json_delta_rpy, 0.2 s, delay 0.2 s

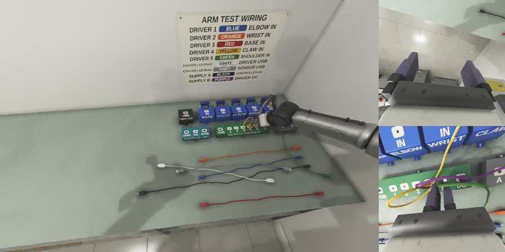R 627 -441 905, 47 -3 -88, -7 -100 0, 11. L 311 366 1218, 0 0 -100, 0 -100 0, 94. Base. Head -10 52. Camera 234 -13 1471, 61 -11 -79, -17 -98 0

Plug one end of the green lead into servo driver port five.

{"right": {"position": {"x": -0.4, "y": 0.0, "z": -6.4}, "grip": 0.00}}
